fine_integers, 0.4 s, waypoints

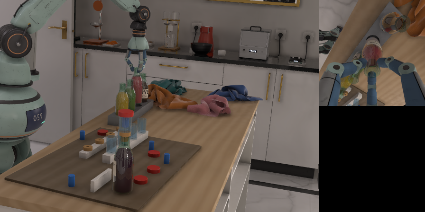R 369 411 213, 0 -1 -100, 99 13 0, 23, tips 0 -19 146, 17 10 146, -17 10 146. Base. Camera 1070 -1643 604, -26 93 -25, 96 29 6
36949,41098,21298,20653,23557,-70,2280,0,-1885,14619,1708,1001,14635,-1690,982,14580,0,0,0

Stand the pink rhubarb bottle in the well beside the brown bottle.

36631,41725,20592,20610,23595,-64,842,0,39,13622,-701,-406,13102,546,-311,13141,-14,17,5
